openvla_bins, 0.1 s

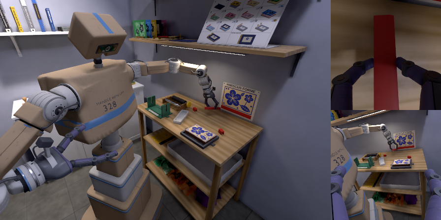R -207 92 473, 55 -33 77, 80 46 -37, 126, tips 0 -74 146, 0 74 147. L 368 -19 1225, 39 81 44, 64 10 -76, 29, tips 0 22 145, 0 -23 146. Base. Camera 634, -1 -89 -46

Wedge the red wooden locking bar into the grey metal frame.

128 128 128 128 128 128 255 128 128 128 128 128 128 131 124 123 118 120 123 29 128 128 128 128 128 128 128 128 128
